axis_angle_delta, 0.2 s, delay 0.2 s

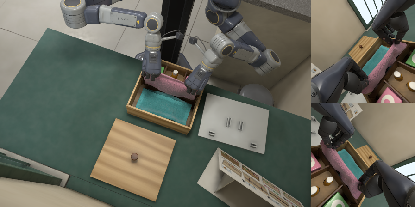R 408 35 176, 1 0 -100, 94 33 1, 1, tips 15 31 124, 20 47 124, 6 47 125, -13 47 122, -28 49 109. L 409 192 175, 0 0 -100, -94 35 0, 0, tips 15 -32 124, 20 -46 124, 4 -46 125, -13 -47 122, -28 -49 110. Base. Camera 896 139 1130, -36 -6 -93, -32 94 7

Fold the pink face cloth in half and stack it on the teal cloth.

right position: -0.6 0.0 -0.1; rotation: -0.56 0.75 0.36 0.2; gripper: 0.0; thumb: 0.3 2.4 -0.8; index: 0.0 -1.4 -0.6; middle: 0.0 -0.7 -0.4; ring: 0.0 0.1 0.0
left position: -0.6 0.1 -0.1; rotation: 0.45 0.90 0.02 0.2; thumb: 0.2 -2.4 -0.9; index: 0.0 1.3 -0.6; middle: 0.1 0.6 -0.4; ring: 0.0 0.0 0.0; little: 0.0 -0.1 0.0
base: 0.0 0.0 0.0
